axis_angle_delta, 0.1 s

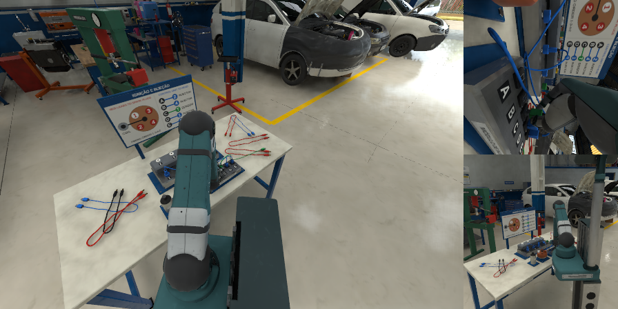R 71 -546 879, -47 -61 -64, 71 -69 15, 4, tips 14 34 124, 16 61 125, 7 45 62. Base. Head -85 45. Camera -53 92 1628, 6 -71 -71, -100 -9 0

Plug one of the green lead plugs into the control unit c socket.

position: 0.2 0.0 -0.3; rotation: 0.12 0.86 0.49 4.1; gripper: 0.0; thumb: 0.4 2.3 -0.9; index: 0.4 -2.3 -0.9; middle: 0.0 0.0 0.0
head: -0.1 0.0
